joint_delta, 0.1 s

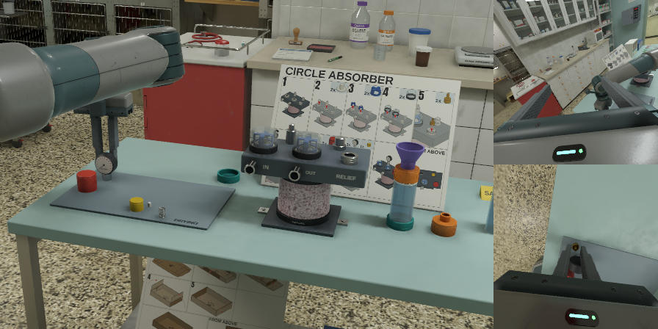R joints 89 6 -100 66 -87 80 44, 703 13 43, 0 -1 -100, 26 -96 0, 23. L joints 56 35 -10 138 -125 88 19, 601 184 443, 83 -52 -20, -55 -82 -17, 128. Torso joints 677. Base. Camera -390 -825 575, 85 37 -37, 41 -91 3

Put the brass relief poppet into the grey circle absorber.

R497501498502498496501500 L499500500500500500500500 B500500500
